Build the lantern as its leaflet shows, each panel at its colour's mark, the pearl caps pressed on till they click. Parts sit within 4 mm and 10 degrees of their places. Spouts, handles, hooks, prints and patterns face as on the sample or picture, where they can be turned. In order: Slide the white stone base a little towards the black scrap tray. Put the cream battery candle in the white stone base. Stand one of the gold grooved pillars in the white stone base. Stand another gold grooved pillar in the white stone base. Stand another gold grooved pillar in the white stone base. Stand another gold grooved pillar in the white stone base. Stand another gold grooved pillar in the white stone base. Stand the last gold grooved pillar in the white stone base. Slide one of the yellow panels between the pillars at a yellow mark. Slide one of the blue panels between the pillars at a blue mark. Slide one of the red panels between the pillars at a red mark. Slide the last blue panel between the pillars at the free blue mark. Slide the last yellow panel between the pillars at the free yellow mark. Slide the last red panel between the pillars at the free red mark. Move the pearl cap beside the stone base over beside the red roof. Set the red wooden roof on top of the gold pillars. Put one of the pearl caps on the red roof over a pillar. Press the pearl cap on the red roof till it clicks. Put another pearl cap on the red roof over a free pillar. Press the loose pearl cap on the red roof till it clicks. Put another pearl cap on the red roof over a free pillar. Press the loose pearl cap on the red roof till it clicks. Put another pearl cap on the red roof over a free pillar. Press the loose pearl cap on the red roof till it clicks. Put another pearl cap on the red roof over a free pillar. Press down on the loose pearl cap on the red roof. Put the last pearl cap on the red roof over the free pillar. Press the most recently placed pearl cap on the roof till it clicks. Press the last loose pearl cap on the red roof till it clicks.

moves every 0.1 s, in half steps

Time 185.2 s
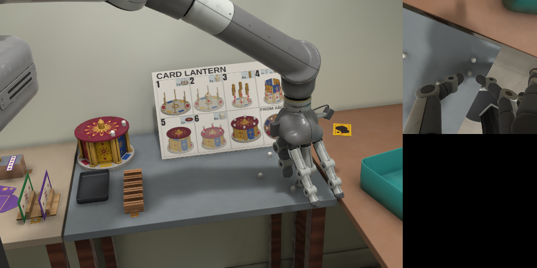C527 R544661500499600501543502410025t500475676i530624657m500523678r470622660e464538479

R501530498t500502499i500500501m500498499r500502498
R501524498t500504499i500497503m500495499r500502498
R500518500t500499500i500502498m500503501r500505496e497520495
R499514502t500498501i500502498r500505496
R498510499
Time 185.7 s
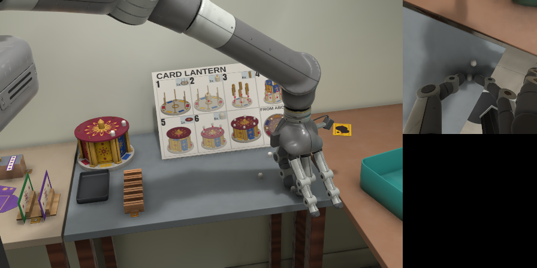C527 R544667500499600501543502410021t500477675i530623659m500520677r470622659e465544477

Rr500503497
Ri500503497m500503501
Rt500498501
Rt500503501i500502498m500499501
Rt500504501m500497501
R500504500
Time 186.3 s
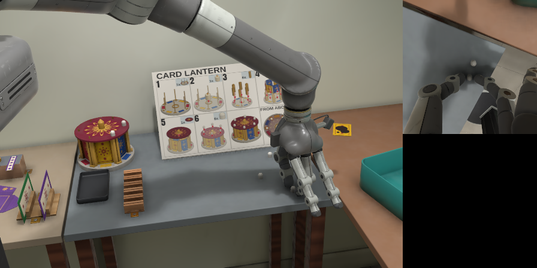C527 R544666500499600502543502410019t500478676i530622660m500520678r470624657e465543477

Rt500506500m500495500
Rt500506499m500495500
Rt500506499m500495500
Rt500506500m500495500
Rt500505500m500495500
